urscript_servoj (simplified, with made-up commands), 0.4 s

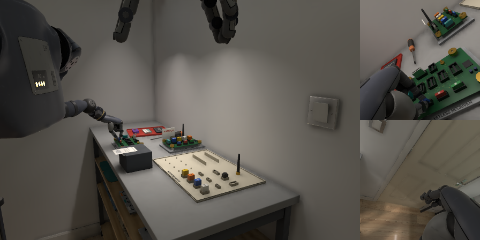R joints 118 73 -77 132 91 -95 58, 400 -272 453, 0 0 -100, 100 0 0, 96, tips 15 -12 123, 21 106 124, 4 106 125, -13 107 122, -28 104 102. L joints -45 21 67 94 75 -50 -38, 147 672 52, 14 9 -99, -88 -46 -16, 0, tips 16 -41 123, 17 -53 125, 6 -45 63, -10 -43 56, -22 -42 51. Torso joints 820. Base. Camera 390 -573 414, 6 97 -21, 100 -6 0
right: servoj([2.0631, 1.2814, -1.3448, 2.2956, 1.5908, -1.6587, 1.0108])
right: rq_move(0)
right: set_thumb([0.015, -0.012, 0.123])
right: set_index([0.021, 0.106, 0.124])
right: set_middle([0.004, 0.106, 0.125])
right: set_ring([-0.013, 0.107, 0.122])
right: set_little([-0.028, 0.104, 0.102])
left: servoj([-0.7896, 0.3596, 1.1609, 1.6478, 1.3006, -0.8742, -0.6672])
left: rq_move(255)
left: set_thumb([0.016, -0.041, 0.123])
left: set_index([0.017, -0.053, 0.125])
left: set_middle([0.006, -0.045, 0.063])
left: set_ring([-0.010, -0.043, 0.056])
left: set_little([-0.022, -0.042, 0.051])
set_torso([0.820])
set_base([0.000, 0.000, 0.0000])

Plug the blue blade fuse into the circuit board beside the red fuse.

right: servoj([2.0659, 1.2711, -1.3440, 2.2946, 1.5921, -1.6636, 1.0188])
left: servoj([-0.7769, 0.3530, 1.1556, 1.6161, 1.3219, -0.8664, -0.7078])
left: set_thumb([0.022, -0.074, 0.104])
left: set_index([0.025, -0.017, 0.102])
set_base([0.000, 0.000, 0.0005])
